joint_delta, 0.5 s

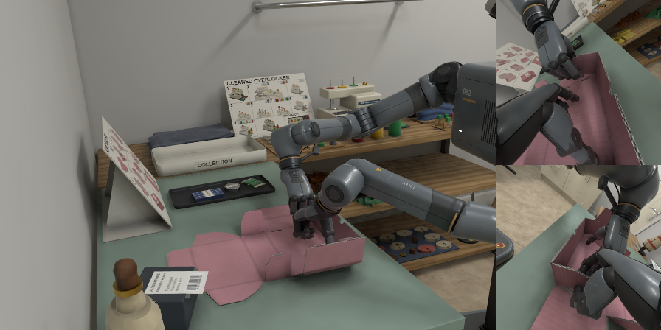R joints 53 32 -44 82 82 -78 -48, 597 -36 32, 2 -8 -100, -7 99 -8, 0, tips 20 36 107, 24 50 108, 6 46 61, -14 42 57. L joints 36 35 -34 97 61 -69 -19, 598 83 14, 1 1 -100, -47 88 0, 71, tips 17 11 121, 29 -107 123, 6 -44 75, -13 -40 66. Torso joints 548. Base. Camera 865 1032 581, -11 -94 -33, -99 14 -5

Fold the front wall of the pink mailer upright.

R524465492401515492453500t501519490i499484487m500499502r500499501 L495495497487502513488496t501496501i501496498m500500499r500500500 T499 B500500500
